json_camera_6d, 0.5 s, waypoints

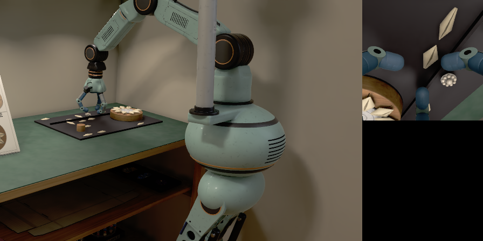R -371 -37 1876, -9 96 26, -76 -24 61, 48, tips 0 -32 132, 28 16 132, -28 16 132. Base. Camera 518, 9 -96 -25
{"arm": {"position": [-0.371, -0.037, 1.876], "rotation": [-0.648, 0.144, -0.748, -0.756, -0.240, 0.609], "gripper": 0.048, "thumb": [0.000, -0.032, 0.132], "index": [0.028, 0.016, 0.132], "middle": [-0.028, 0.016, 0.132]}, "base": [0.000, 0.000, 0.000]}

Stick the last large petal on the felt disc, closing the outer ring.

{"arm": {"position": [-0.373, -0.026, 1.877], "rotation": [-0.653, 0.137, -0.745, -0.752, -0.240, 0.614], "gripper": 0.048, "thumb": [0.000, -0.032, 0.133], "index": [0.028, 0.016, 0.132], "middle": [-0.028, 0.016, 0.132]}, "base": [0.000, 0.000, 0.000]}
